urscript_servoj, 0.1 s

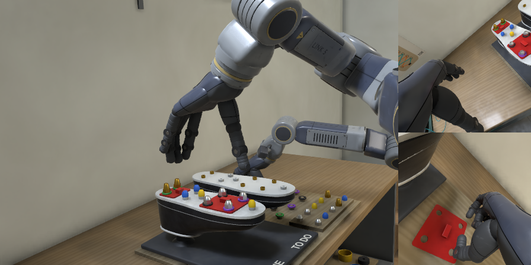R joints 34 55 -61 65 39 -60 10, 657 -219 35, 0 -1 -100, 99 17 0, 21, tips 17 22 106, 17 72 108, 6 44 74, -10 40 66, -21 39 60. L joints -44 103 57 123 -81 -104 -77, 393 266 312, 0 0 -100, -100 0 0, 96, tips 15 12 123, 21 -106 124, 4 -106 125, -13 -107 122, -28 -104 102. Torso joints 606. Base. Camera 2 747 482, 64 -74 -20, -77 -64 -6
servoj([0.5982, 0.9526, -1.0589, 1.1346, 0.6862, -1.0449, 0.1705]) # right
rq_move(200) # right
set_thumb([0.017, 0.022, 0.106]) # right
set_index([0.017, 0.072, 0.108]) # right
set_middle([0.006, 0.044, 0.074]) # right
set_ring([-0.010, 0.040, 0.066]) # right
set_little([-0.021, 0.039, 0.060]) # right
servoj([-0.7619, 1.7910, 0.9982, 2.1398, -1.4220, -1.8122, -1.3363]) # left
rq_move(0) # left
set_thumb([0.015, 0.012, 0.123]) # left
set_index([0.021, -0.106, 0.124]) # left
set_middle([0.004, -0.106, 0.125]) # left
set_ring([-0.013, -0.107, 0.122]) # left
set_little([-0.028, -0.104, 0.102]) # left
set_torso([0.606])
set_base([0.000, 0.000, 0.0000])

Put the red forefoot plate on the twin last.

servoj([0.6083, 0.9110, -1.0765, 1.1906, 0.6473, -1.0530, 0.2026]) # right
rq_move(199) # right
set_thumb([0.016, 0.022, 0.107]) # right
set_index([0.016, 0.072, 0.108]) # right
set_little([-0.021, 0.039, 0.059]) # right
servoj([-0.7623, 1.7903, 0.9989, 2.1388, -1.4211, -1.8114, -1.3348]) # left
set_base([0.000, 0.000, 0.0001])
